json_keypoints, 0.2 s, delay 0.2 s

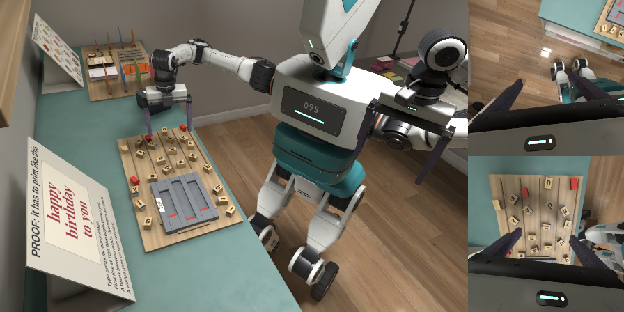R 336 -430 123, 0 -1 -100, -83 56 0, 128. L 280 265 335, 0 0 -100, 0 -100 0, 128. Base. Camera 928 330 779, -61 -48 -63, -64 76 5
{"right": {"points": [336.4, -429.3, 243.3, 397.6, -471.1, 123.4, 274.8, -388.6, 123.2]}, "left": {"points": [280.2, 264.8, 455.1, 280.4, 190.7, 335.1, 280.4, 338.7, 335.0]}, "base": [0.0, 0.0, 0.000]}

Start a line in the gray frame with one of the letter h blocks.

{"right": {"points": [335.9, -428.6, 221.6, 381.4, -458.6, 101.8, 291.7, -398.3, 101.4]}, "base": [-0.2, 0.0, 0.000]}
